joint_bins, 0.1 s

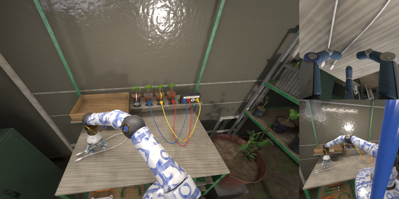R joints -29 69 36 56 -27 66 -148, 468 450 57, -13 7 -99, -90 -42 9, 41, tips 0 -28 133, 24 14 133, -25 14 132. Torso joints 578. Base. Camera 26 142 795, 78 -8 -62, -10 -99 0

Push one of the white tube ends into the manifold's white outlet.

128 128 128 128 128 128 128 72 128 128 128 128 128 128 128 128 128 128 128 132 128
